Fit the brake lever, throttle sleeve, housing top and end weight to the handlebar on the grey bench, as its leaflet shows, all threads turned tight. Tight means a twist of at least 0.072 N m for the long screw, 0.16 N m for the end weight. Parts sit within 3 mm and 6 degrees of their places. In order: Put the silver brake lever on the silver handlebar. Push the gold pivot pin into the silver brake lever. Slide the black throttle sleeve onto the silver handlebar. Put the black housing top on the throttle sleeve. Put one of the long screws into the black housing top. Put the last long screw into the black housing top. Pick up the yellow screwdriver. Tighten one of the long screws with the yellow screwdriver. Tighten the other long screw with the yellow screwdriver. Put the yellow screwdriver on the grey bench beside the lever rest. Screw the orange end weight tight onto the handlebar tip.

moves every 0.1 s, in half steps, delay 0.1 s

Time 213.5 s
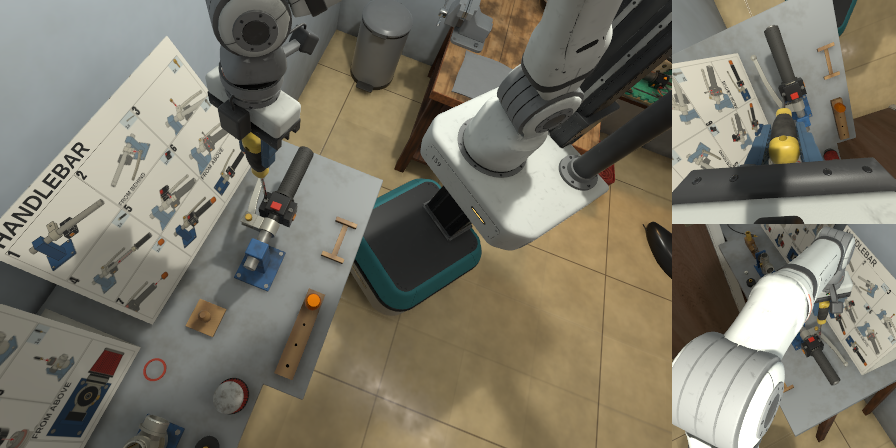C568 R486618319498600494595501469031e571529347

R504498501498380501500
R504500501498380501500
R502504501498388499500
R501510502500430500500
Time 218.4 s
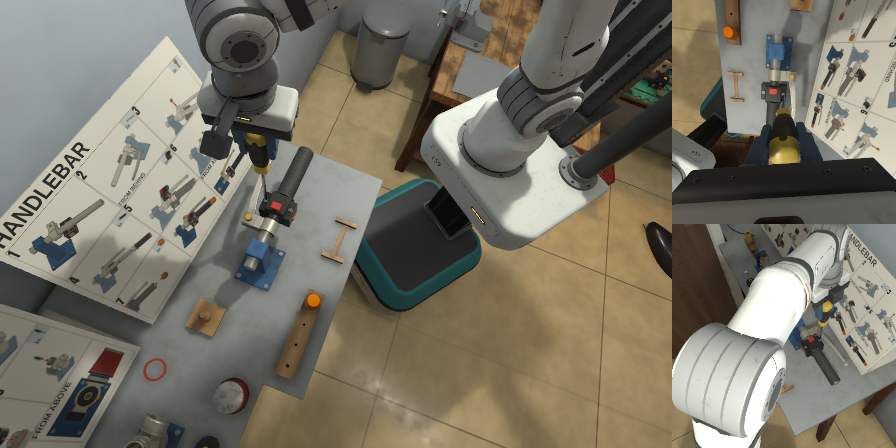C568 R486618321501600507400501497031e569530345

R497502497498384501500
R499504498498390499500
R498508499498430499500
R500512500500480500500
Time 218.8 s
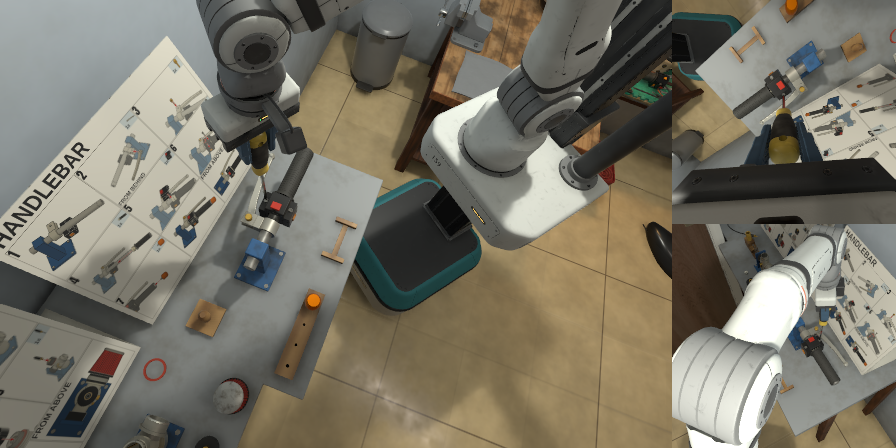C568 R485618320496600505433501426031e571529345

R501508502500530500500
R501504504502566499500
R502502501502582499500
R502502501502586501500
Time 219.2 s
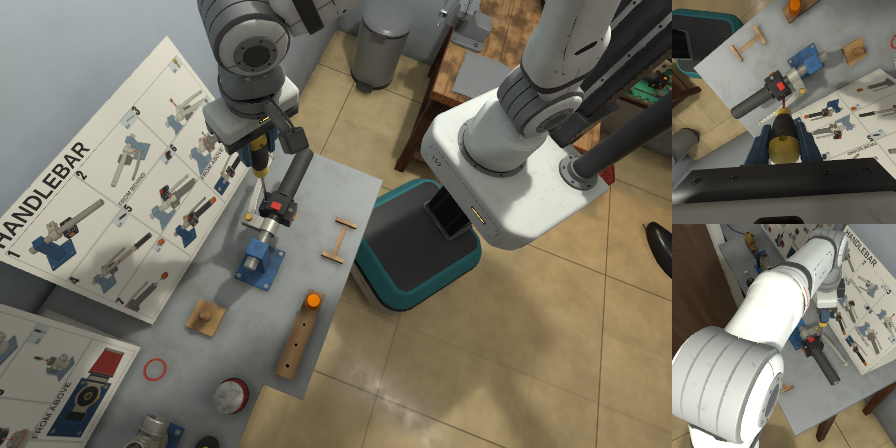C568 R485620320497600505415500447031e569530345

R502502501502586501500
R502502501502580499500
R501502502502552499500
hold
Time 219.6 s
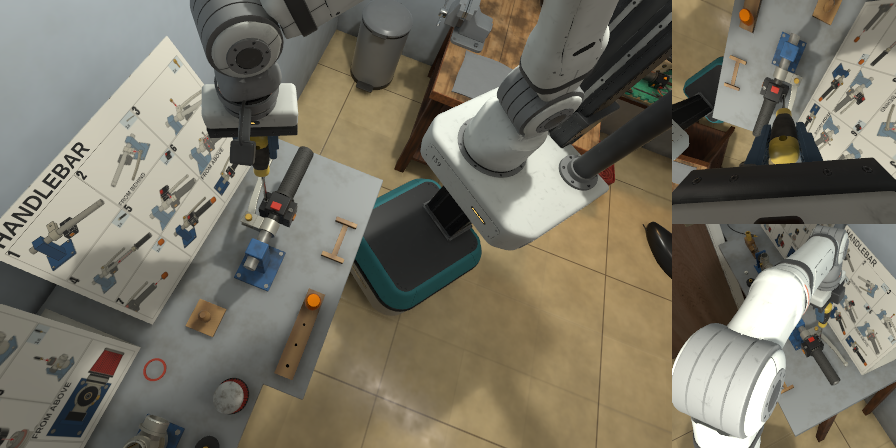C568 R486620320501600506400501503031e568530345

hold
hold
R500500500500498500500
R500496500500494500500
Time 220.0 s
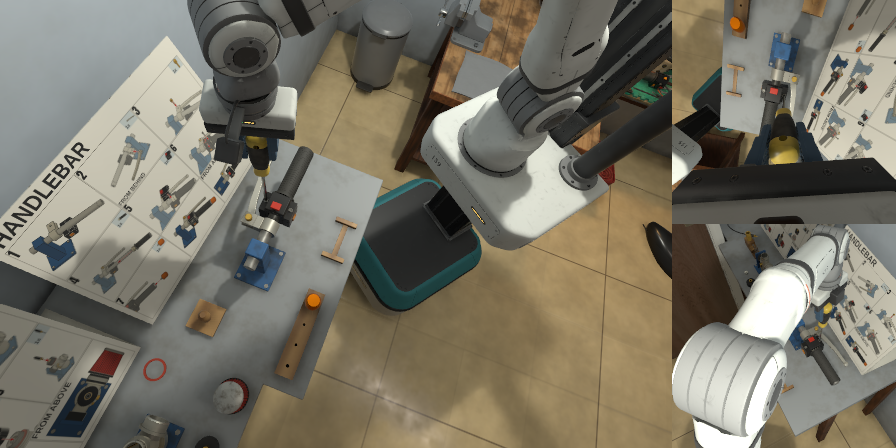C568 R486620321501600506400501504031e568530345

R500490500
R500480500
R501464502500498500500
R500454500
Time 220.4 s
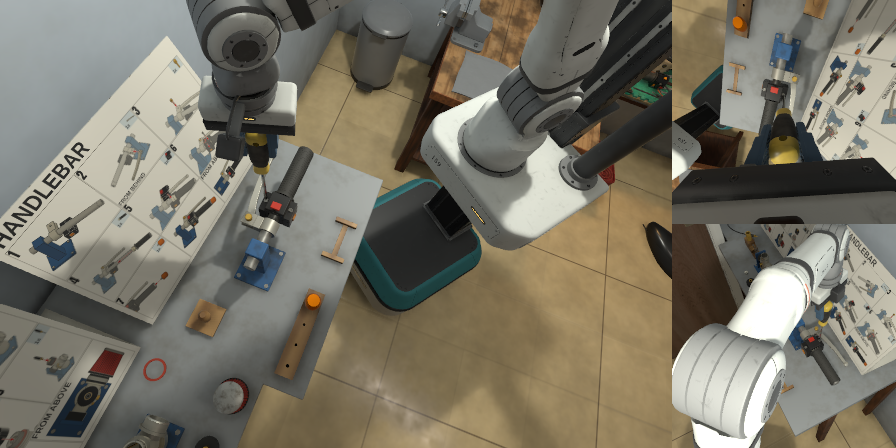C568 R486614321501600506400501501031e570530345

R502468499
R502488499
hold
hold
R505504495496486501500
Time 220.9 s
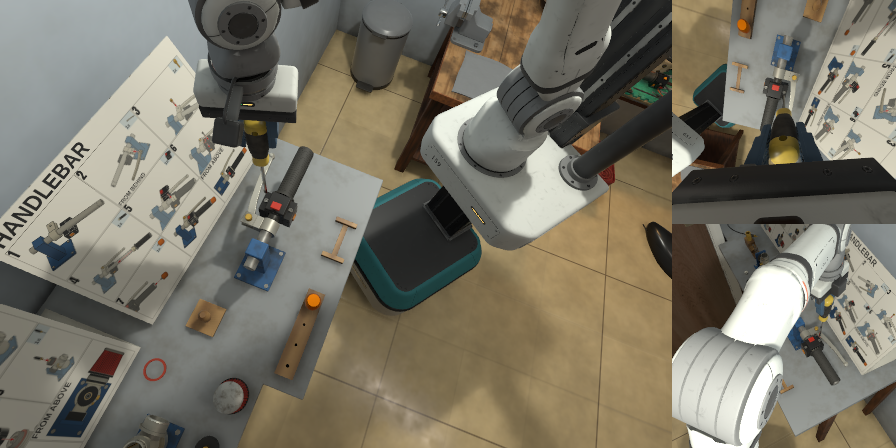C568 R486611320501600506400501501031e571529346

R508508485490468501500
R509500481485454498500
R507490479482446495500
R507488479479442493500
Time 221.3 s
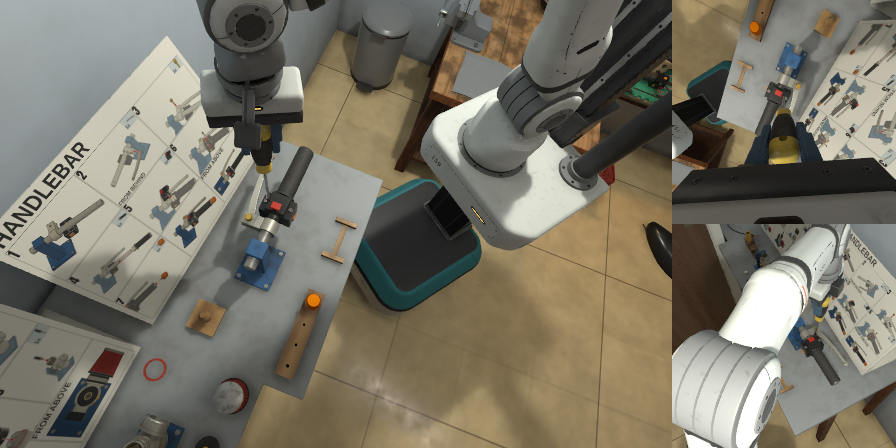C568 R488611317502600497405501470031e572529346

R512492482481440493500
R515500487483440490500
R520506490482440488500
R523514492484440486500
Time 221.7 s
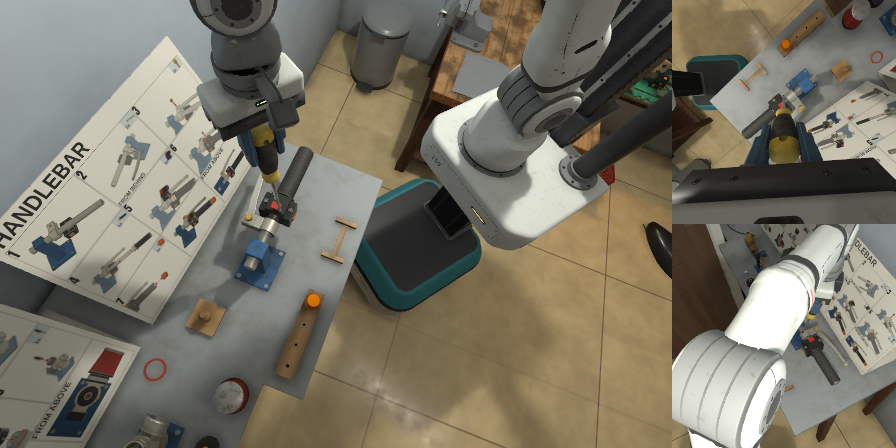C568 R490611314510599488423500436031e569530347

R526520495487440485500
R527524499489440484500
R530528502489440482500
R531532506491440482500
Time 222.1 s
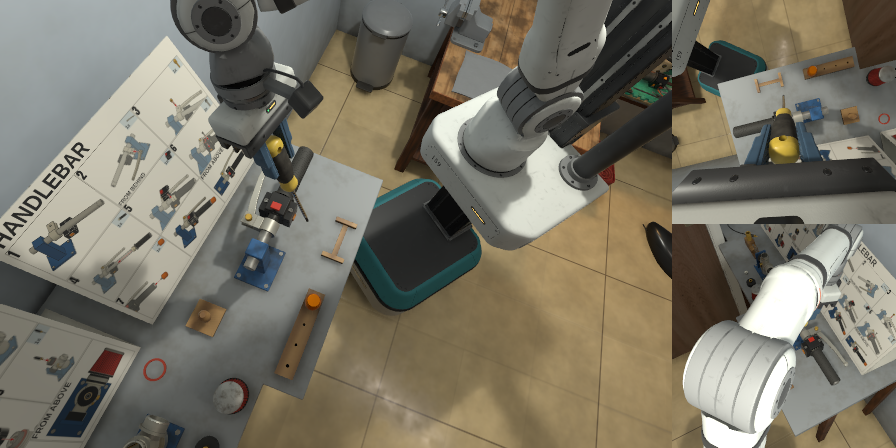C568 R496616313527595488459500409031e564533345

R531536506495440481500
R531538508498440480500
R529540508498438480500
R530542510501440481500
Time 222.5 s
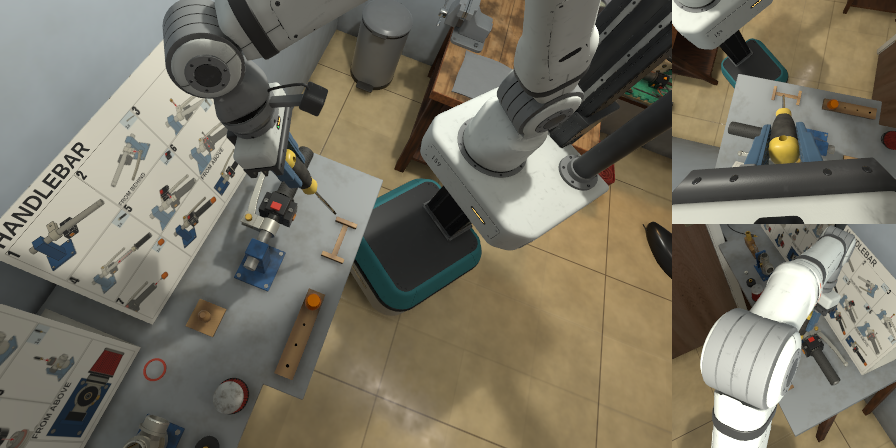C568 R502624315544590501503500400031e558537340

R530542512503440481500
R529546515505440482500
R527548515508440483500
R525550516510440485500
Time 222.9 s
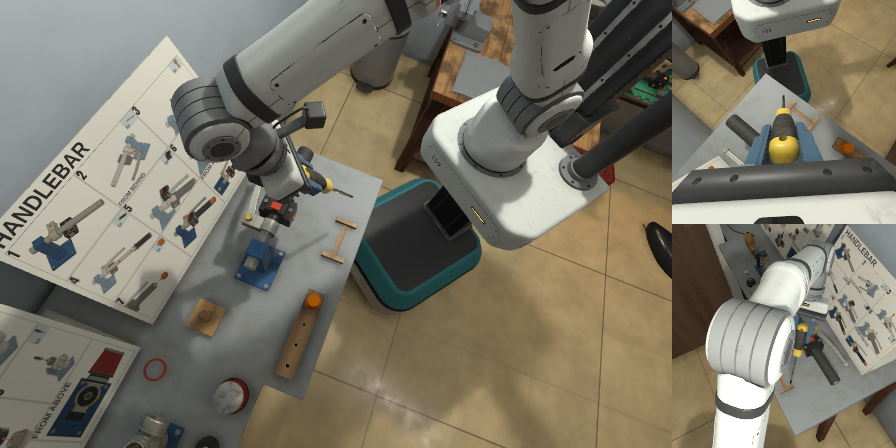C568 R509635318549582529551499414031e554542333

R523552516512440484500
R521556517513440486500
R521560515515440487500
R518560514516442489500
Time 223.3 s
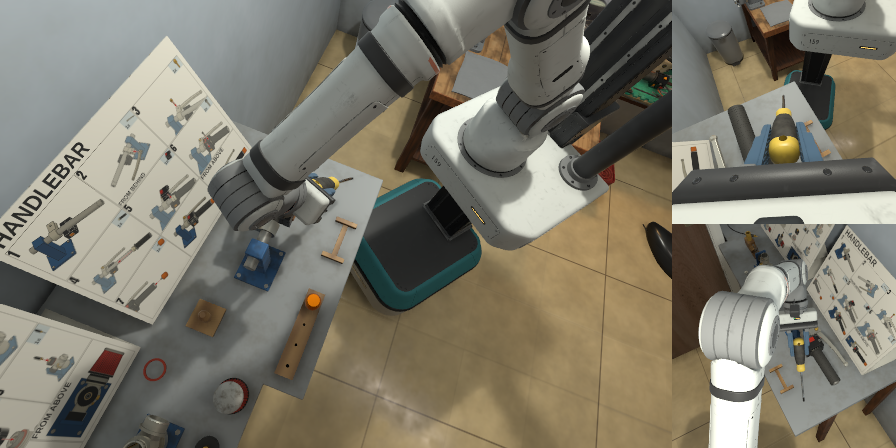C568 R514648321538573557584499445031e553546324

R514560513514446492500
R507552510513456494500
R504538507510468497500
R503520503504484499500
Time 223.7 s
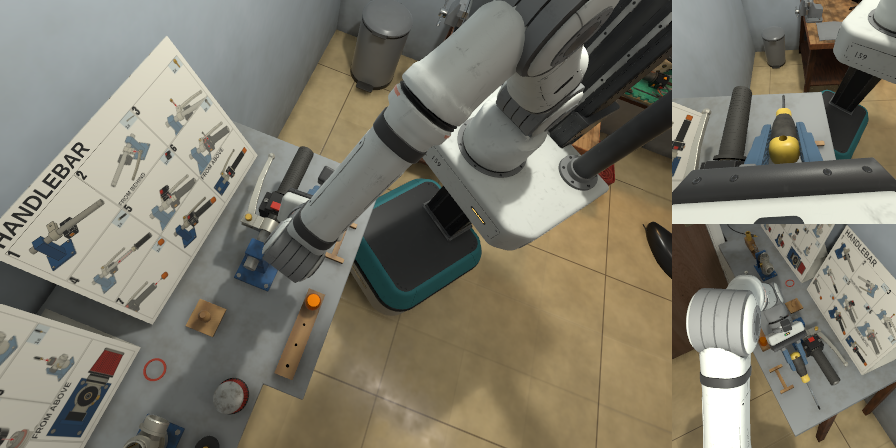C568 R516658323521565573596499473031e553551316

hold
R500498500500500500500
hold
R500502500
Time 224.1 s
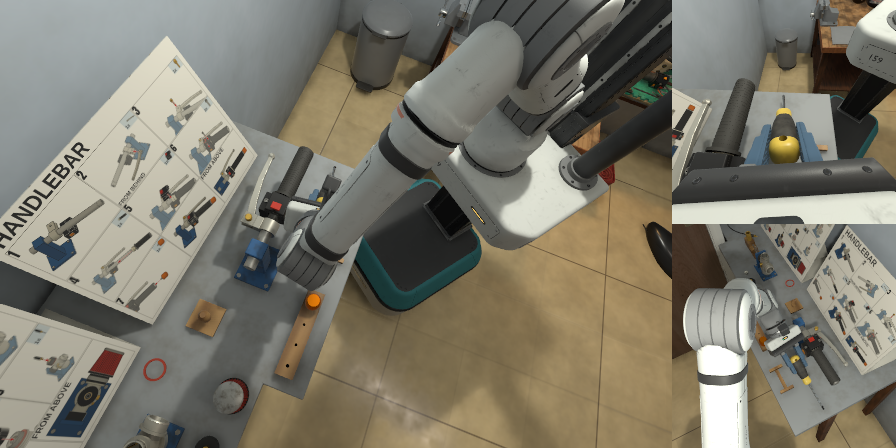C568 R516660323518565574597499478031e554551315

R500514500
R497528497
R495538489
R495542483
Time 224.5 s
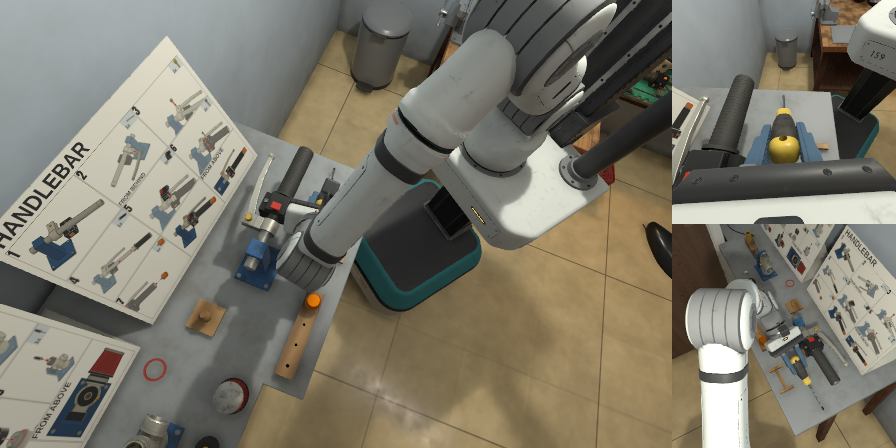C568 R515664322518564574597499477031e551555313

R495544481498500501500
R495546481
R496538487
R498536486
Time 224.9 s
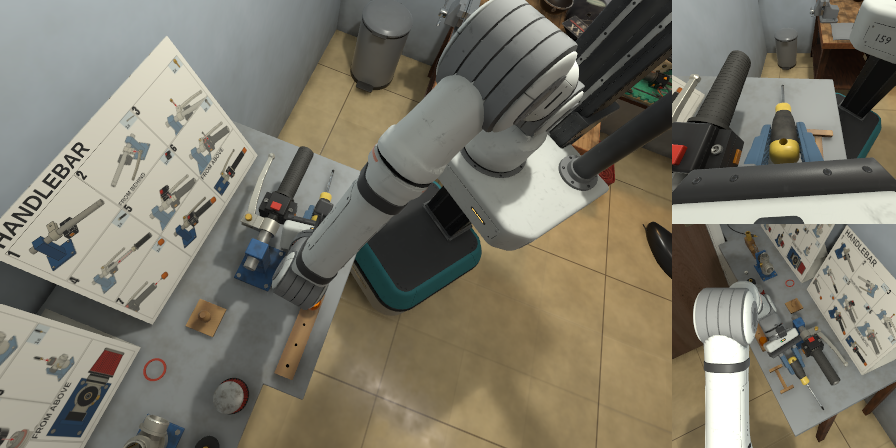C568 R514672319518563575597499477032e548562308

R497538488
R497536490
R498538492
R498538494
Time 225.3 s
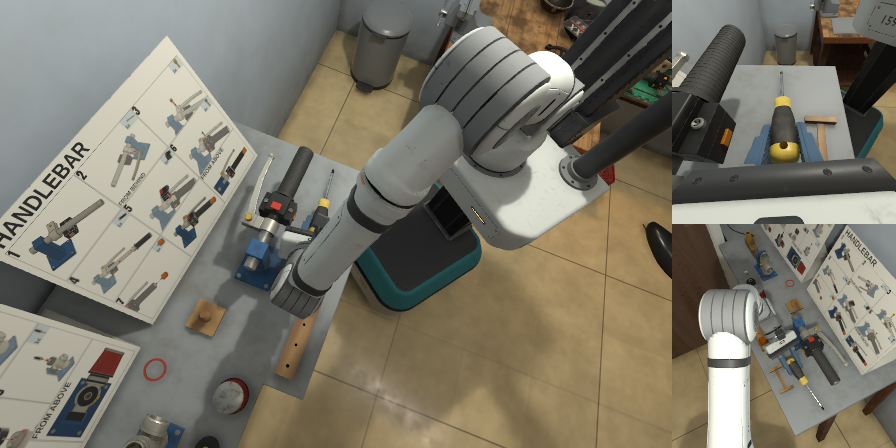C568 R514681316519563576597499477032e545568305

R499526496
R499512498
hold
hold
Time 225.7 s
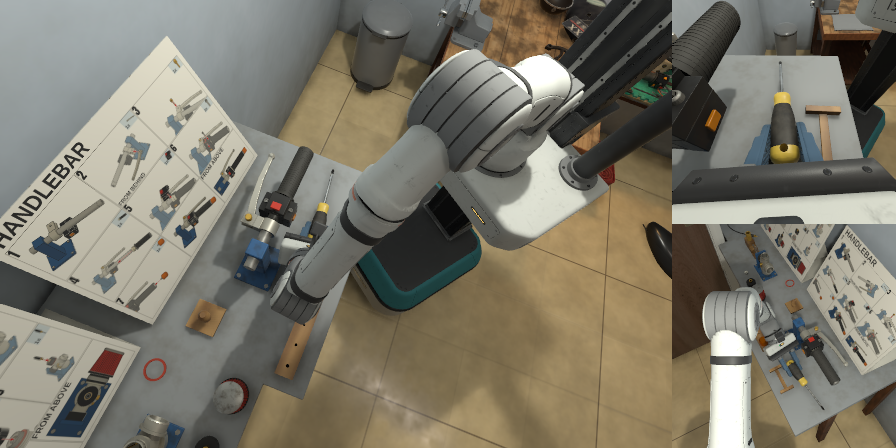C568 R514684316519563576597499477032e544571304

hold
R500506500
R500510500
R500512500
R500500500498500499500
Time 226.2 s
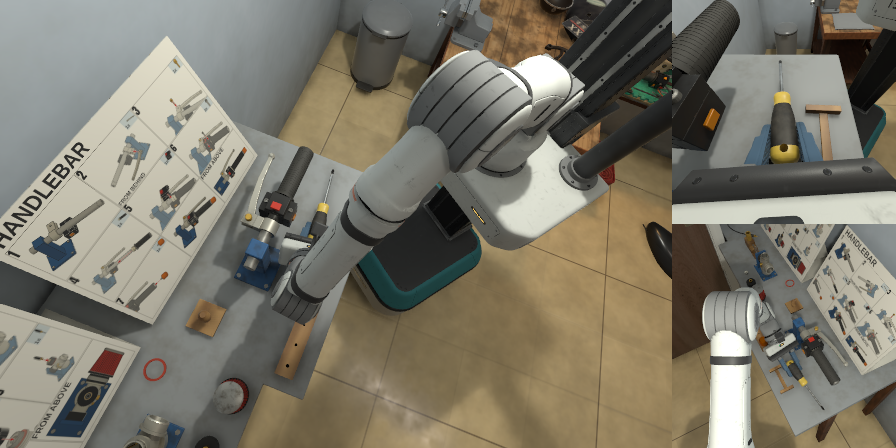C568 R514684316518563576597500477032e544571304

R500500500498500499500
hold
hold
hold
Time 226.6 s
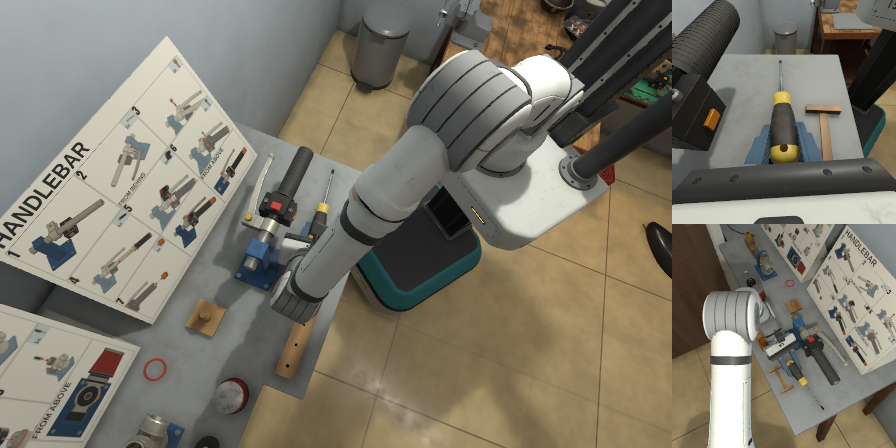C568 R514684316519563576597499477031e544571304

hold
R500500500496500501511
hold
hold
hold
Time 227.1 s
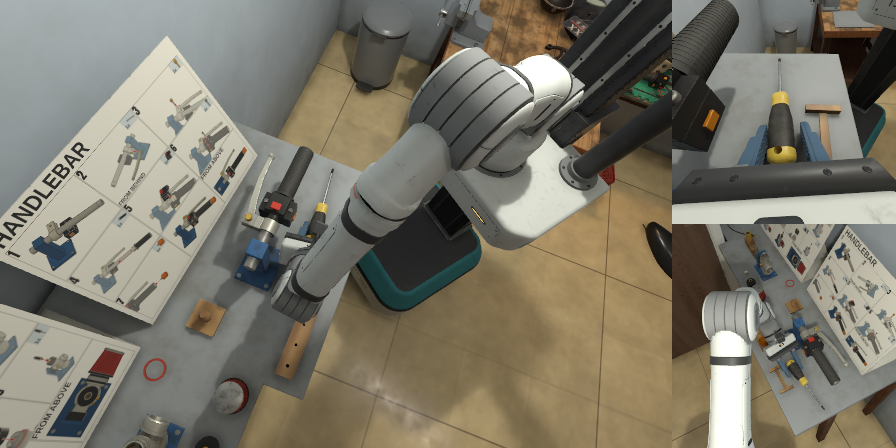C568 R514684315518564575597499477042e544570304

hold
hold
R498484492
R496466485
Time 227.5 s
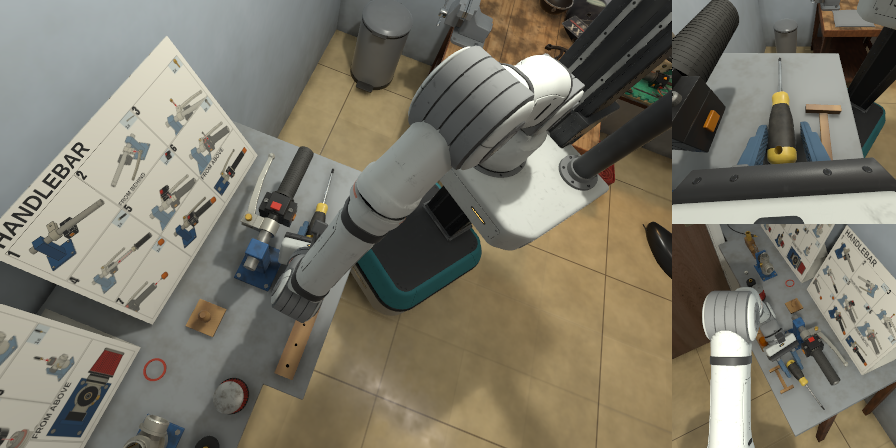C568 R513683315518564575597499477042e545570304

R496456478496500501500
R497456474492500502500
R496454457477504507500
R495454439462506511500
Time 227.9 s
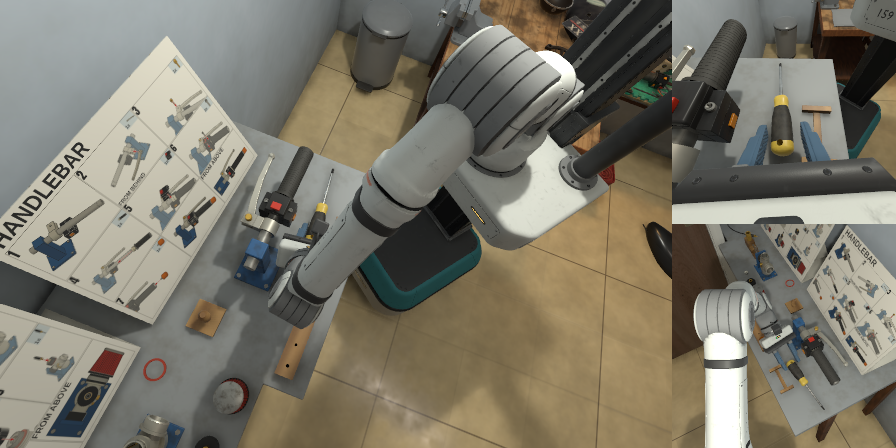C568 R512672306517573566597500476042e549562306

R496460426450508514500
R496468420446510515500
R495476416445510518500
R497482416445508520500
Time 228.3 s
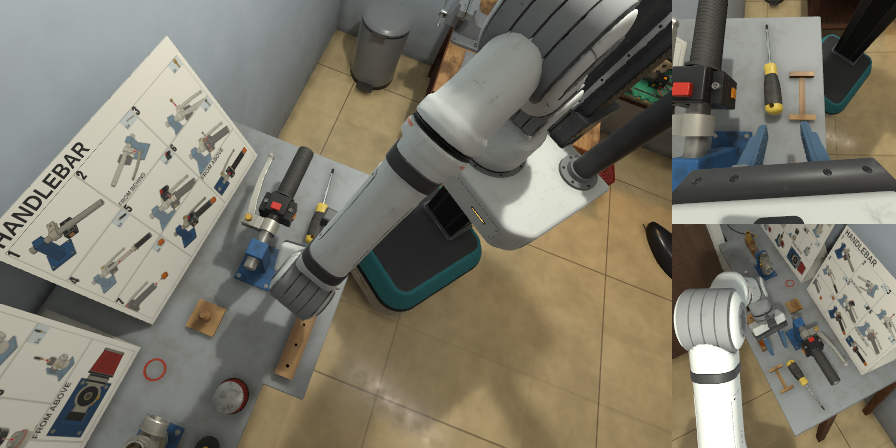C568 R511665289509594532595501470042e558549314

R498492418447508519500
R496500426451508518500
R495514445463508515500
R497522468474506510500
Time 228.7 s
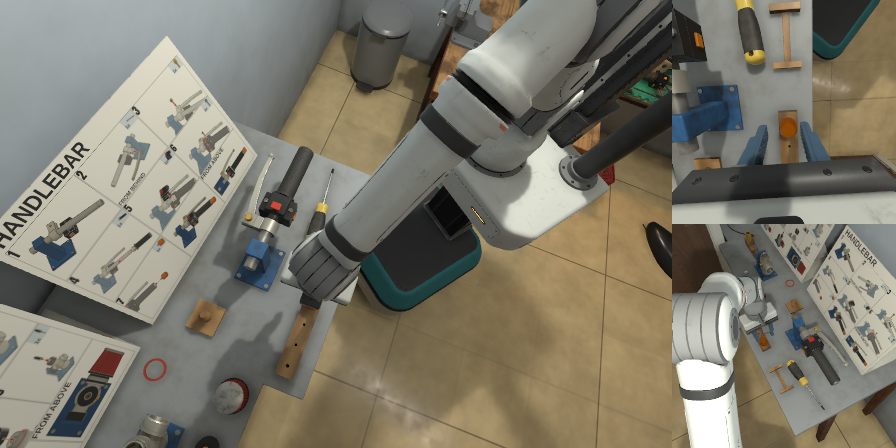C568 R511665276499600504594502465042e563543317

R500520485487502504500
R499508496494500502500
hold
hold
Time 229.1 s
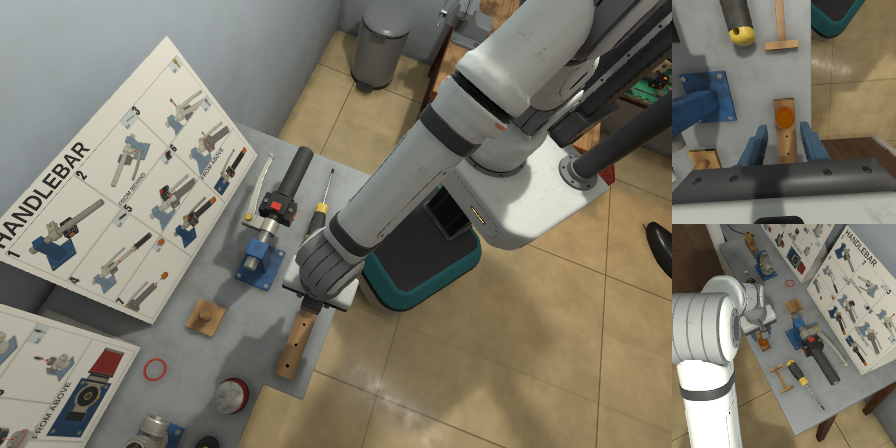C568 R510668274497600497593502464042e562543318

R500522500
R502544499
R502548499501500498500
R500540500
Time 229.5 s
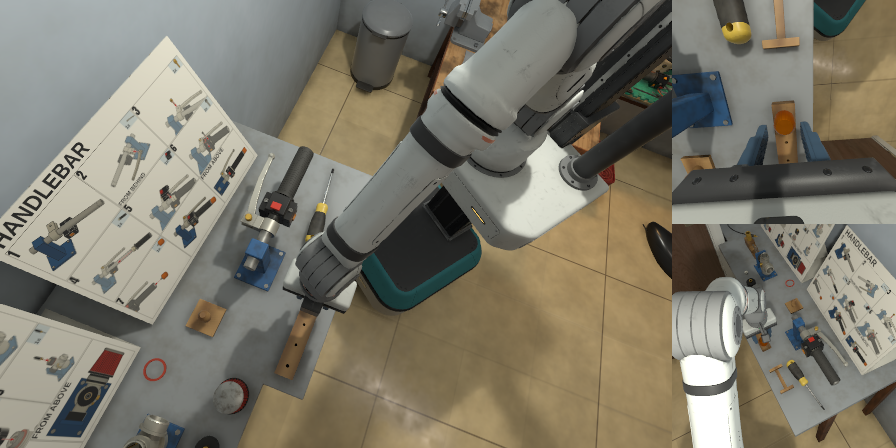C568 R511675274498600498593501464042e559547315

R500528500
R500522500
hold
hold
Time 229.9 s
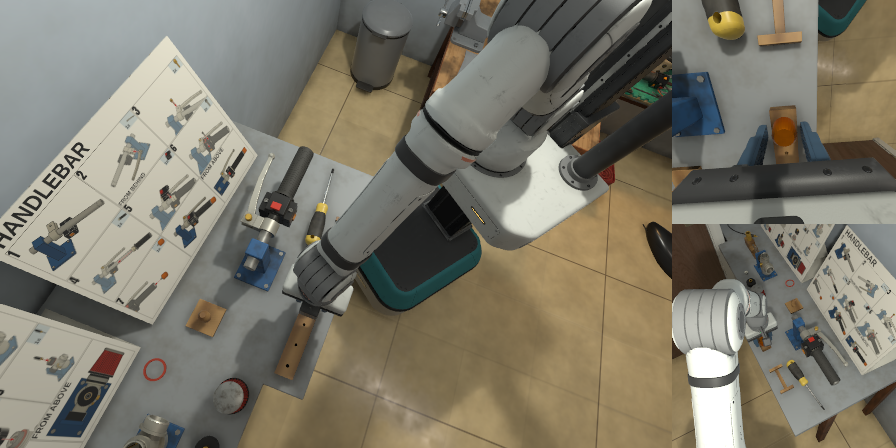C568 R510680274498600498593501464042e557550313

hold
R502500499500500500460
R502500499500500500460
R500500500500500500460
R501500502500500500462
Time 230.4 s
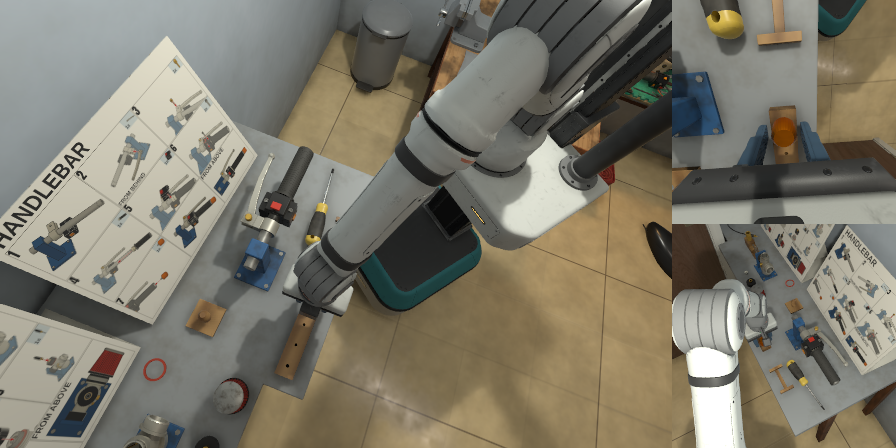C568 R511680274498600498593501464034e557550313

hold
hold
R500500500
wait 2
R500480500
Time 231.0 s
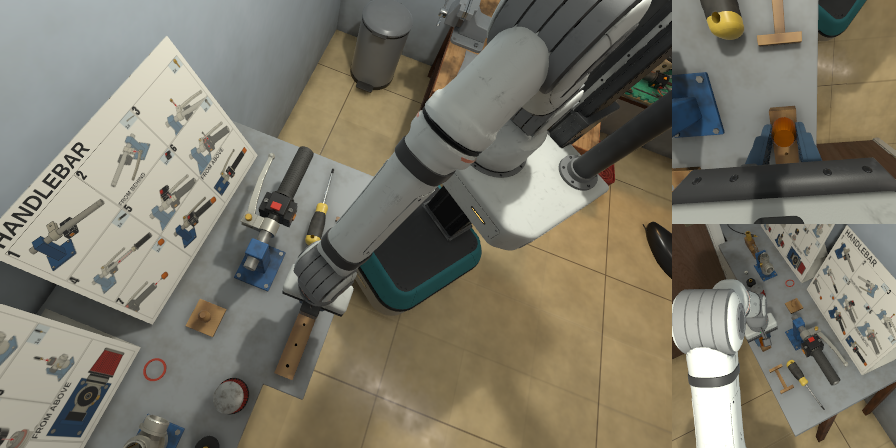C568 R511680274498600498593501464030e557550313

R500458500
R500444500
R501446502498502501500
R503454512482504501500
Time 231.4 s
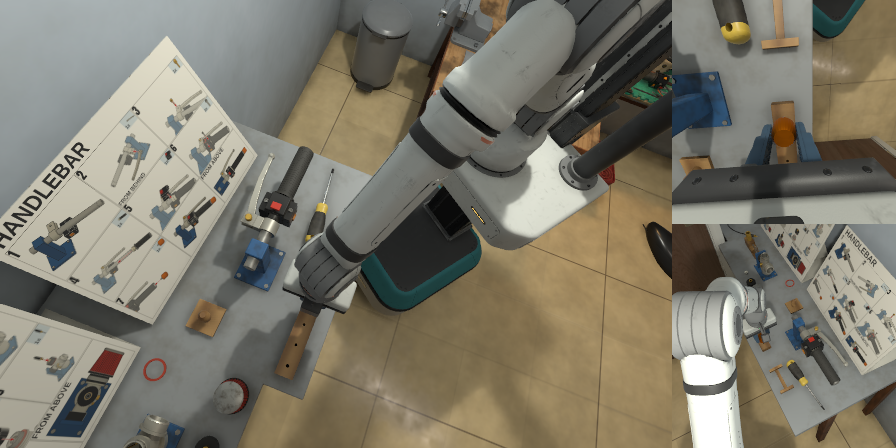C568 R511670274498600497593501464030e561544317

R510462526463506502500
R516464548457508504500
R520468563460508505500
R520476571464506504500
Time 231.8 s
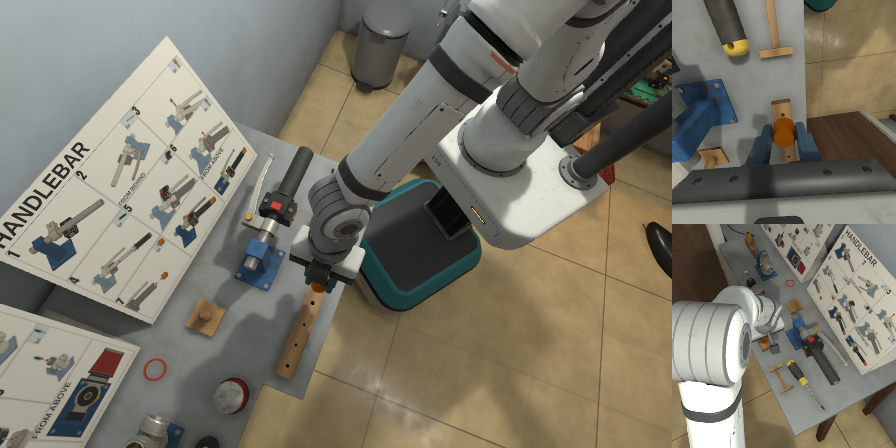C568 R514662286494594467591492460030e567534332

R519480574468506505500
R518480578470506504500
R520482586469506507500
R518484595467506507500
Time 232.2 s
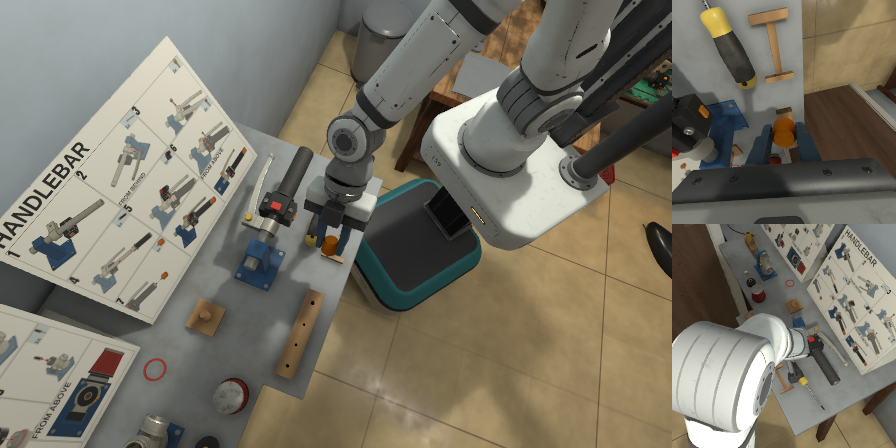C568 R518659301489586449590486458030e570529346

R515486598467506507500
R511490599467506507500
R508494602469506507500
R502498603467506507500
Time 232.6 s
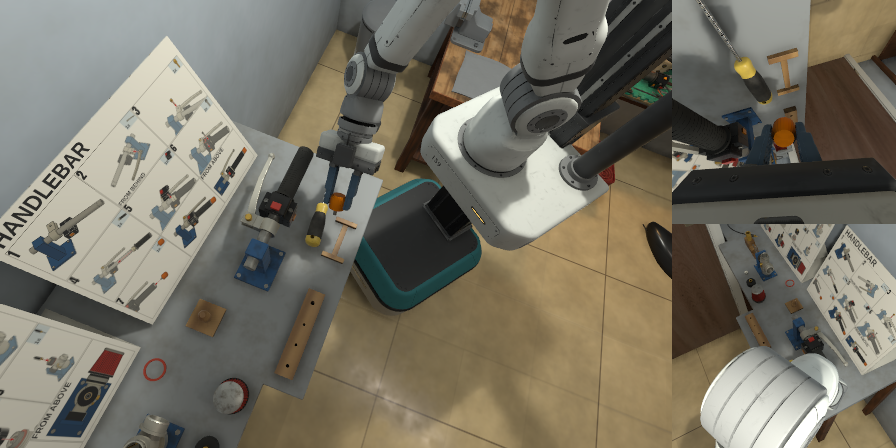C568 R521657323483570431589481458030e567530362

R498500604467506507500
R494506604465506508500
R488508603463506510500
R481514601462506511500
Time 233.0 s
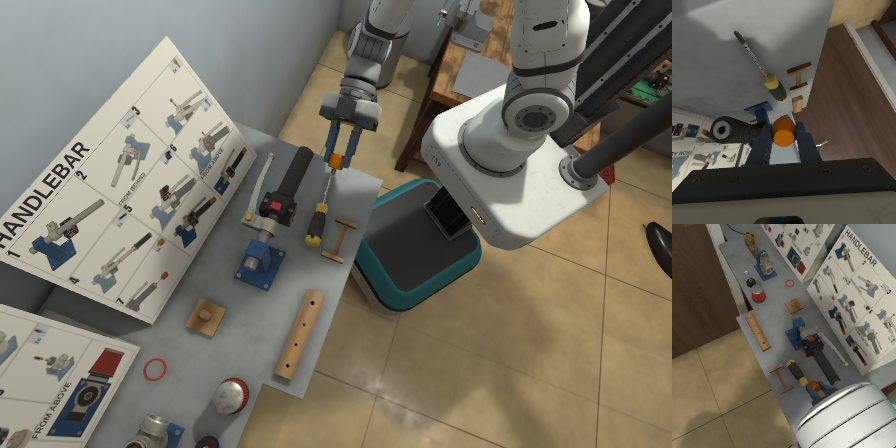C568 R520657346475549416588476460030e557540385

R476518598458508512500
R471520587452510514500
R469522573450510516500
R475518542458508514500
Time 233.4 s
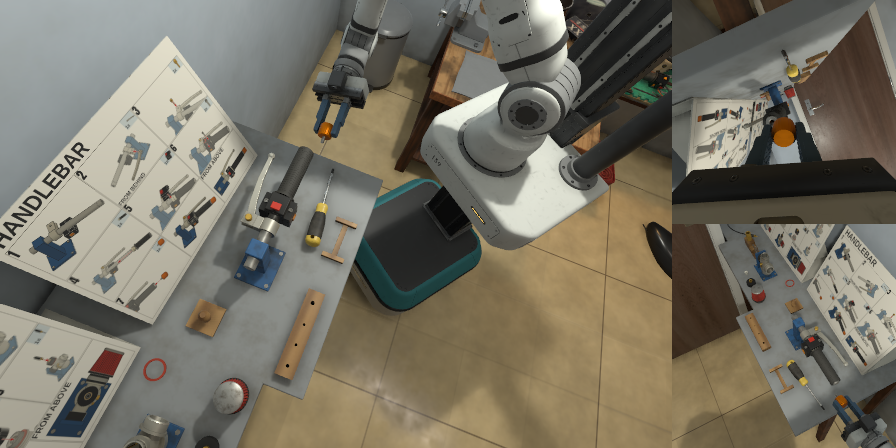C568 R514662366466511407589471464030e547561409

R485510515470508511500
R494504500485504506500
hold
R500500500500500500500
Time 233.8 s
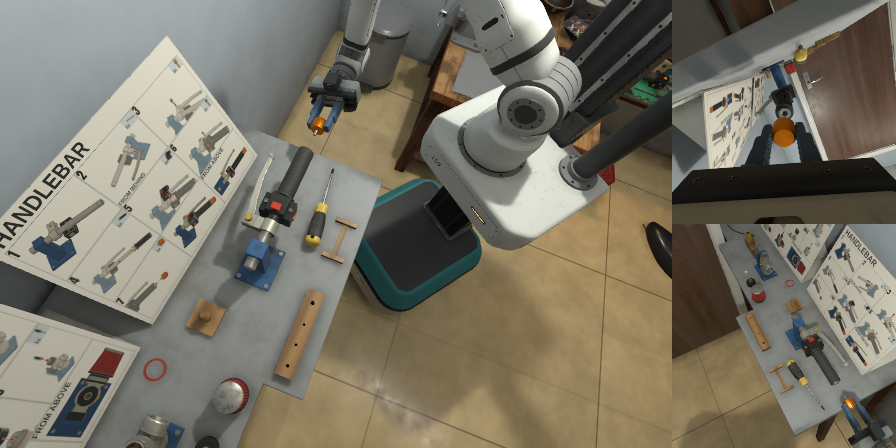C568 R512663367464500407589471465030e543571414

hold
R499498498
R498496492498500501500
R497496482
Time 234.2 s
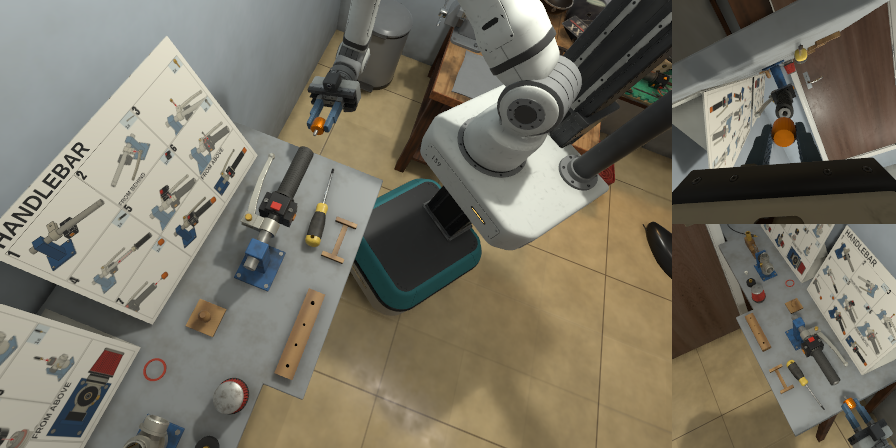C568 R512663366464500407589471465030e542571413

R493498475498502499500
R490500474
R491500476
R493500481
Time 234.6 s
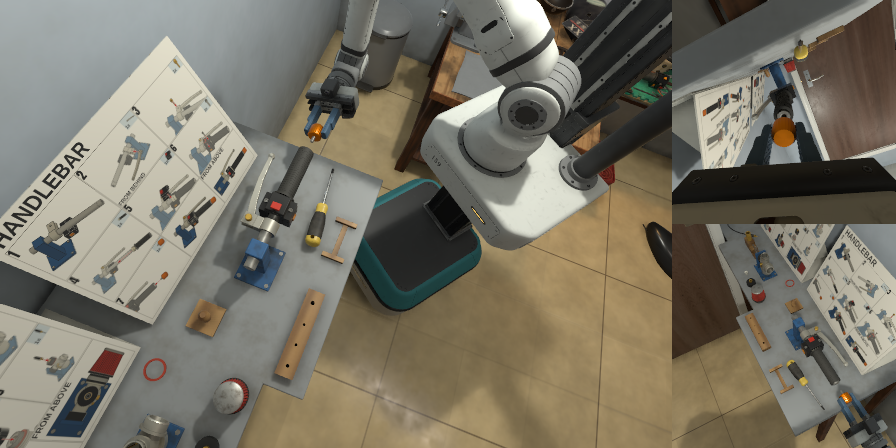C568 R510663361463499407589470465030e539571410

R496498487
R497498490
R498500494
hold
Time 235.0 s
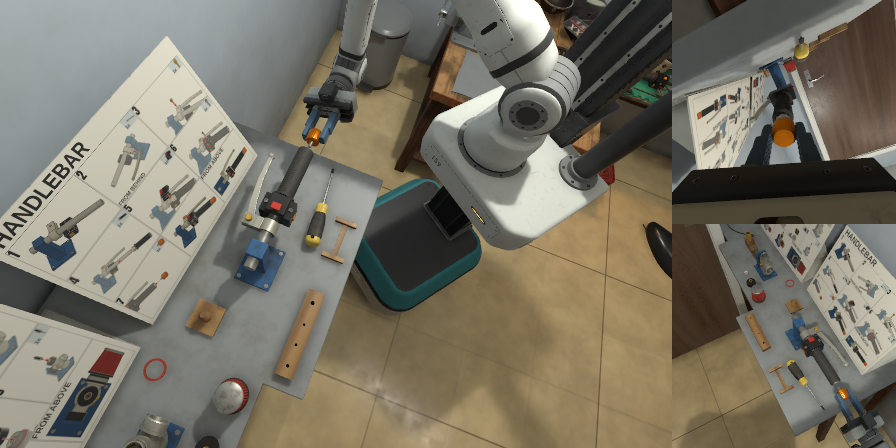C568 R510663359463499407589470465030e538571408

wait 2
R499498498
R498498494
R498500492
R496500493
